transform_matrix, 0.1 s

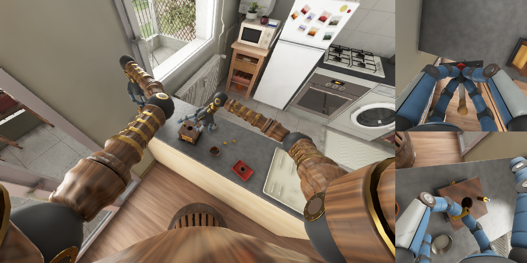R 679 -11 1096, 1 51 -86, 100 6 5, 9, tips 0 -12 162, 121 0 174, -1 17 163, -122 0 174. L 852 343 1172, -1 0 -100, 50 -86 0, 17, tips 0 17 178, 18 0 178, 0 -20 179, -19 0 179. Base. Camera 112 -4 1866, 56 -2 -83, -4 -100 0
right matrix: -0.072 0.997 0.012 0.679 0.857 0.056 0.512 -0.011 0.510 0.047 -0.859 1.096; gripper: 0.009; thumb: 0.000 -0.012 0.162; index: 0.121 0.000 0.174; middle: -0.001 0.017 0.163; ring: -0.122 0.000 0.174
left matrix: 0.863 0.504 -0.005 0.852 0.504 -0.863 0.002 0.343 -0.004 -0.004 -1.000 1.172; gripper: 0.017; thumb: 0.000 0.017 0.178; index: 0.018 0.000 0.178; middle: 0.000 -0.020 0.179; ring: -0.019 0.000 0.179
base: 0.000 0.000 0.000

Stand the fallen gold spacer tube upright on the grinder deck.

right matrix: -0.003 0.998 0.066 0.681 0.787 -0.039 0.616 -0.017 0.618 0.053 -0.785 1.095; gripper: 0.000; thumb: 0.000 -0.008 0.160; middle: -0.001 0.012 0.160; ring: -0.121 0.000 0.175
left matrix: 0.863 0.504 -0.006 0.852 0.504 -0.863 0.003 0.343 -0.004 -0.005 -1.000 1.173; gripper: 0.002; thumb: -0.002 0.007 0.172; index: 0.000 -0.004 0.169; middle: -0.005 0.015 0.153; ring: 0.011 -0.010 0.159
